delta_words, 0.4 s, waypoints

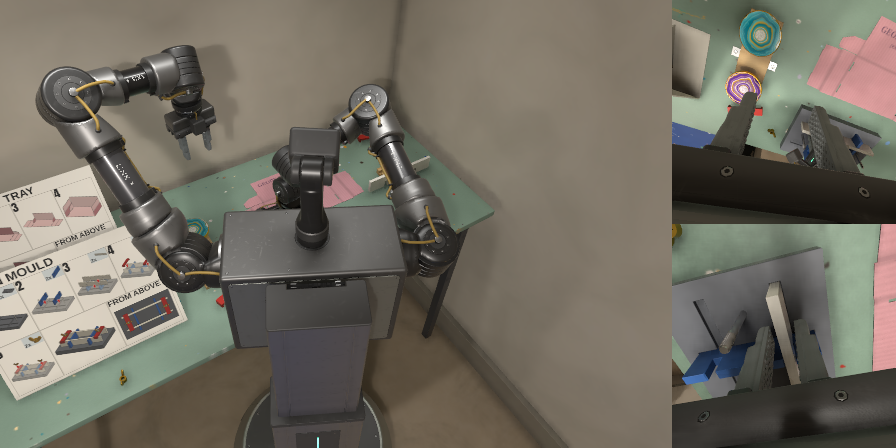R -84 1124 938, 0 100 0, -52 0 85, 21. L -324 856 1002, 0 100 0, 75 0 66, 50. Base. Camera 1197, 3 75 66, 100 -3 0

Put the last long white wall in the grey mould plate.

R right 30 up 53 away 32 open 9 L near 1 B500500500
